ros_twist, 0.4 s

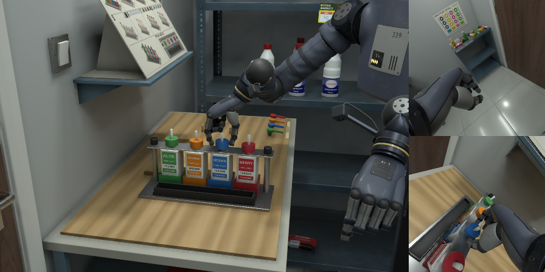R 520 -152 160, 0 0 -100, 93 -38 0, 26, tips 16 17 125, 15 72 126, 7 45 69, -10 41 63, -21 41 56. L 499 410 202, 24 -5 -97, -69 -71 -14, 0, tips 15 -37 124, 17 -57 126, 6 -44 74, -10 -40 66, -21 -39 60. Base. Camera 915 931 610, -29 -89 -35, -95 31 -1

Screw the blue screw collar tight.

right_twist: {linear: {x: 0.000, y: 0.000, z: 0.000}, angular: {x: 0.00, y: 0.00, z: 0.00}}
right_gripper: {position: 0.012}
right_thumb: {thumb_x: -0.034, thumb_y: 0.028, thumb_z: 0.001}
right_index: {index_x: 0.034, index_y: -0.028, index_z: -0.001}
right_middle: {middle_x: 0.000, middle_y: 0.000, middle_z: 0.000}
right_ring: {ring_x: 0.000, ring_y: 0.000, ring_z: 0.000}
right_little: {little_x: 0.000, little_y: 0.000, little_z: 0.000}
left_twist: {linear: {x: 0.000, y: 0.000, z: 0.000}, angular: {x: 0.00, y: 0.00, z: 0.00}}
left_gripper: {position: 0.000}
left_thumb: {thumb_x: 0.000, thumb_y: 0.000, thumb_z: 0.000}
left_index: {index_x: 0.000, index_y: 0.000, index_z: 0.000}
left_middle: {middle_x: 0.000, middle_y: 0.000, middle_z: 0.000}
left_ring: {ring_x: 0.000, ring_y: 0.000, ring_z: 0.000}
left_little: {little_x: 0.000, little_y: 0.000, little_z: 0.000}
cmd_vel: {linear: {x: 0.000, y: 0.000}, angular: {z: 0.000}}
